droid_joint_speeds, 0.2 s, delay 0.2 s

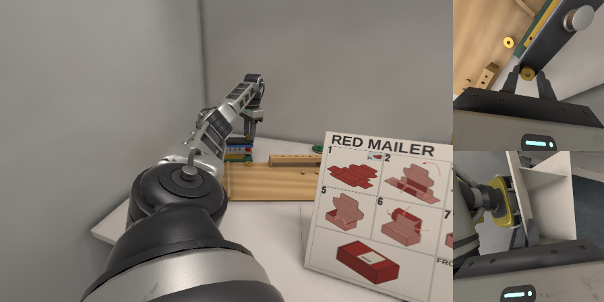R joints 130 50 -117 126 -31 74 -25, 242 -111 174, -46 35 -81, 87 0 -50, 3. L joints 70 72 -32 40 -126 109 146, 346 697 116, 0 0 -100, -12 99 0, 36. Torso joints 325. Base. Head 74 29. Camera 66 87 405, 25 84 -48, 96 -28 0

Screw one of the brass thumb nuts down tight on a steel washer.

[0.00, 0.00, 0.00, 0.00, 0.00, 0.00, 0.00, 1.00, 0.01, -0.01, -0.01, -0.01, -0.01, -0.01, 0.03, 0.67, 0.000, 0.000, 0.000, 0.00, 0.00, 0.00]
